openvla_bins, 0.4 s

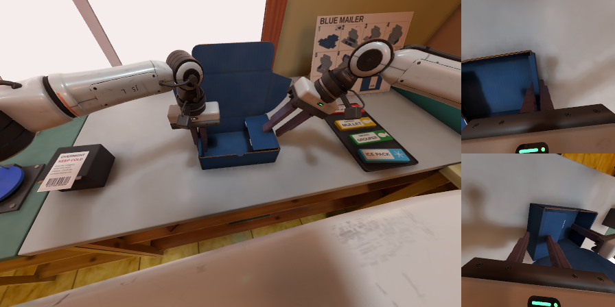R 135 -75 491, -50 42 76, -86 -18 -47, 46. L -96 -20 527, -1 58 81, -99 10 -8, 8. Base. Head -14 54. Camera 429, 0 -59 -81

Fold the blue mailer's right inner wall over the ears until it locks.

119 142 145 141 201 76 92 128 128 128 128 128 128 0 128 128 128 128 128
